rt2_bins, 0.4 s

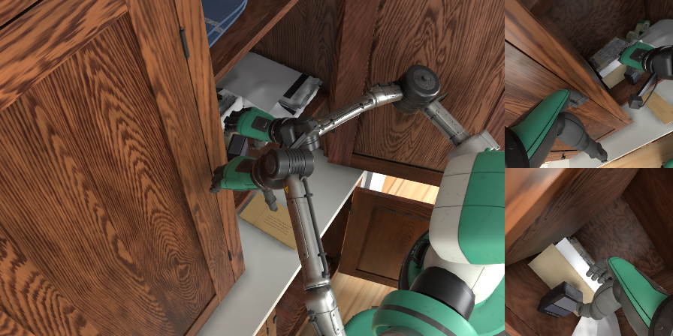R 586 -2 456, 46 -15 -88, 88 20 43, 55, tips 15 13 125, 21 83 126, 4 82 125, -12 83 122, -27 85 109. L 424 186 588, 0 0 -100, -100 0 0, 96, tips 15 12 123, 21 -106 124, 4 -106 125, -13 -107 122, -28 -104 102. Camera 73 597 1423, 37 -45 -81, -82 -57 -6

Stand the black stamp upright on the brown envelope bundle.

0 128 130 125 127 126 129 106 128 128 128 128 128 128 128 128 128 128 128 128 128 128 128 128 128 128 128 128 128 0 128 128 128 128 128 128 128 128 128 128 128 128 128 128 128
